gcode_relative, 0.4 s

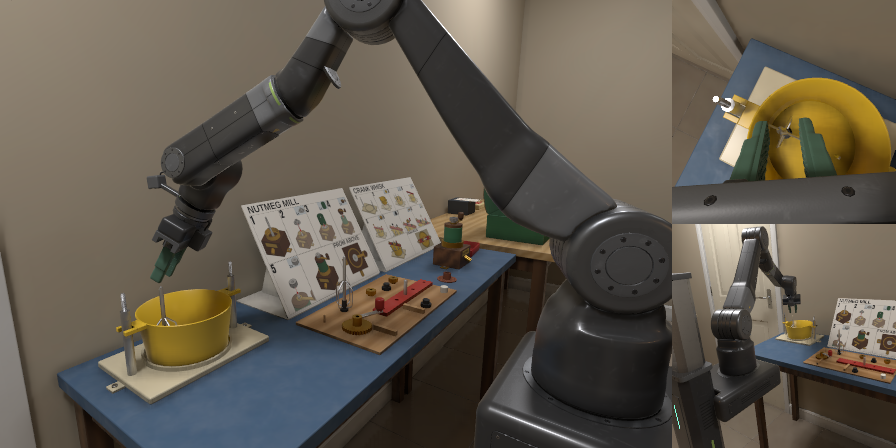R 731 205 187, 43 26 -86, 50 -86 -1, 26. Base. Camera 33 582 434, 60 -77 -21, -79 -61 0

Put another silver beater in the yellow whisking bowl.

G91 G1 X-28.2 Y-82.2 Z6.8 A-0.1 B0.0 C-1.3 S29.8
